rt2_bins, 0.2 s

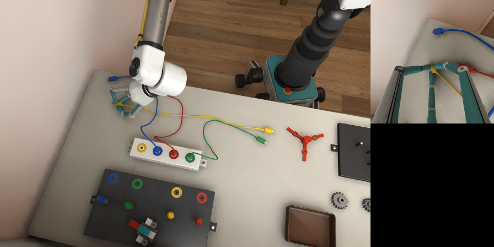R 280 -853 793, -20 -64 -74, 22 71 -67, 9, tips 0 -10 198, 11 4 198, -11 4 198. Base. Camera 690 -656 1556, -38 3 -93, 11 99 -1

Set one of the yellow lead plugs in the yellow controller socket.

0 129 128 135 126 119 124 255 128 128 128 128 128 128 128 128 128 128 128 128
